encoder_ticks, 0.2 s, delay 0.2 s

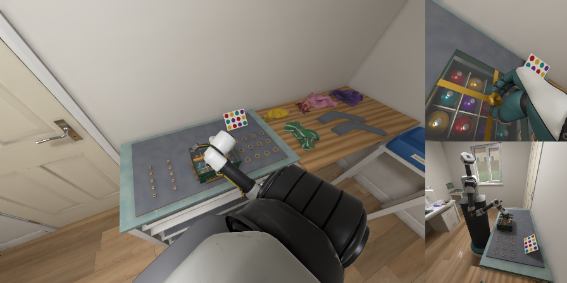R joints -10 24 126 -1 -86 42, 371 -354 126, 0 1 -100, 85 -53 -1, 25, tips 14 30 125, 22 71 127, 2 70 127, -10 40 66, -22 39 60. Torso joints 447. Base. Head -42 49. Camera 48 -57 717, 49 -44 -75, -67 -74 0
1935,2316,3478,2041,1069,2531,25,14,30,125,22,71,127,2,70,127,-10,40,66,-22,39,60,447,0,0,2048,1571,2603

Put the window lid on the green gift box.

1930,2295,3470,2011,1089,2510,10,13,39,123,22,68,126,4,65,126,-10,40,65,-21,39,60,447,0,0,2048,1571,2603
